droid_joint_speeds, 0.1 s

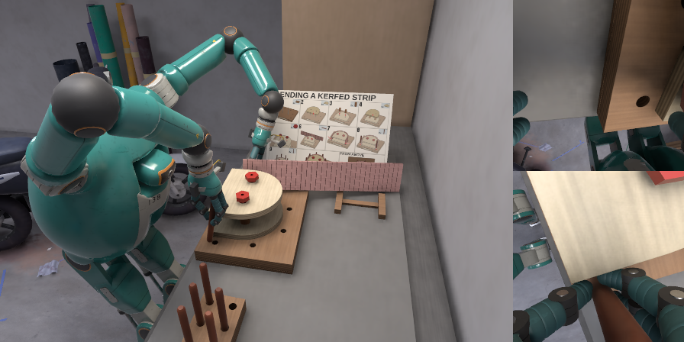R joints 147 56 -121 132 112 -48 100, 340 -90 135, 2 6 -100, 97 -25 0, 5, tips 0 -12 144, 12 7 146, -12 12 147. L joints 126 83 -123 118 128 -60 130, 357 229 88, -29 -28 -92, 8 -96 27, 110, tips 0 65 145, 12 -63 147, -12 -63 147. Torso joints 442. Base. Camera 675 -773 739, -24 81 -53, 97 25 -6

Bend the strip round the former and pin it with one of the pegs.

[0.00, 0.00, 0.00, 0.00, 0.00, 0.00, 0.00, 1.00, 0.000, 0.000, 0.000, 0.000, -0.011, -0.001, 0.000, 0.000, 0.000, 0.00, -0.02, 0.01, 0.00, 0.00, 0.00, 0.01, 0.13, 0.000, 0.000, 0.000, 0.000, 0.000, 0.000, 0.000, 0.000, 0.000, 0.000, 0.000, 0.000, 0.00]
